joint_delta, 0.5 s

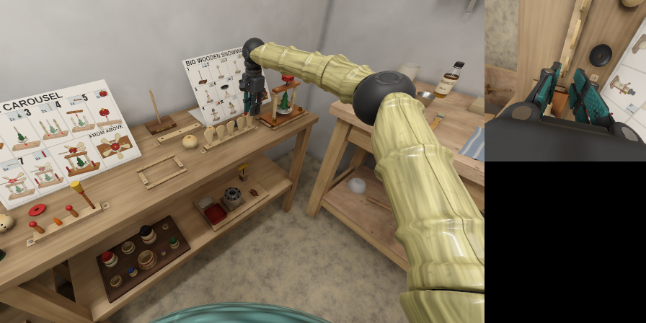R joints 101 10 75 52 106 86 -92, 975 -2 926, 1 0 -100, 75 66 1, 26. Torso joints 538. Base. Head 3 43. Camera 133 3 1392, 73 3 -68, 5 -100 0

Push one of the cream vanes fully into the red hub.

R490502497505495489501500 B500500500
